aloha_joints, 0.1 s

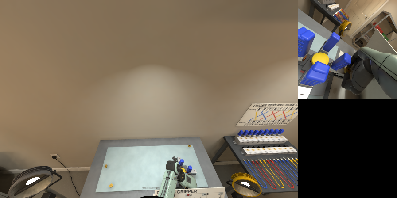R joints 21 -4 94 -38 -89 77, 370 -243 111, -14 2 -99, -18 -98 0, 9, tips 21 36 129, 24 74 131, 8 53 89, -13 49 79. Torso joints 835. Base. Camera 117 6 1071, 80 5 -60, 7 -100 0
[0.365, -0.076, 1.638, -0.661, -1.561, 1.346, 0.08, 0.021, 0.036, 0.129, 0.024, 0.074, 0.131, 0.008, 0.053, 0.089, -0.013, 0.049, 0.079, 0.835, 0.000, 0.000, 0.000]

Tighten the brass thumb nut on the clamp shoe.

[0.368, -0.072, 1.635, -0.661, -1.561, 1.345, 0.13, 0.023, 0.032, 0.129, 0.024, 0.079, 0.131, 0.008, 0.053, 0.089, -0.013, 0.049, 0.079, 0.835, 0.000, 0.000, 0.000]
